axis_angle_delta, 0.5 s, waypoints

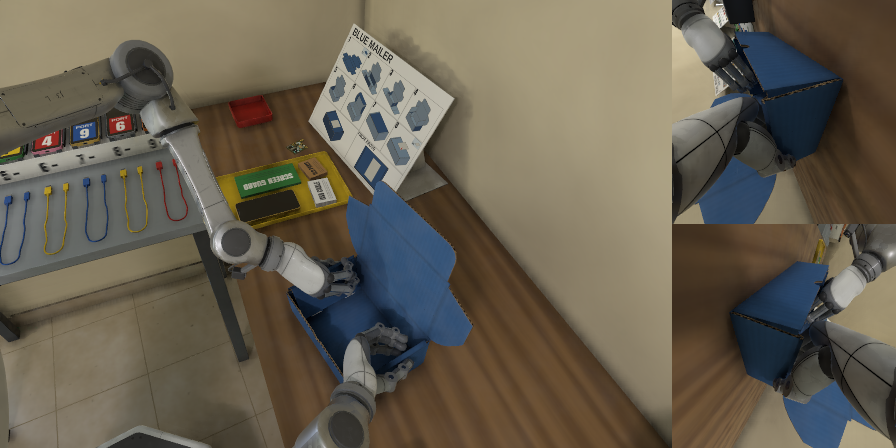R 644 -155 70, 91 -9 -41, 6 99 -8, 13, tips 16 37 133, 24 66 134, 7 65 134, -11 68 131. L 653 61 58, 85 16 -50, -13 99 10, 25, tips 16 -34 135, 23 -77 139, 7 -73 136, -11 -47 122. Base. Camera 372 -407 795, 34 59 -74, 86 -50 -1

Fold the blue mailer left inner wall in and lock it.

right position: 0.2 0.0 -0.1; rotation: -0.25 0.97 0.05 0.2; gripper: 0.0; thumb: 0.1 0.4 -0.1; index: 0.0 -0.4 -0.1; middle: 0.0 0.0 0.0; ring: 0.0 0.1 0.0
left position: 0.0 0.3 -1.8; rotation: -0.06 1.00 0.03 2.0; gripper: 0.7; thumb: 0.2 -1.2 -0.3; index: 0.1 0.8 -0.1; middle: 0.0 0.6 0.0; ring: 0.0 -1.1 0.8
base: 0.0 0.0 0.0
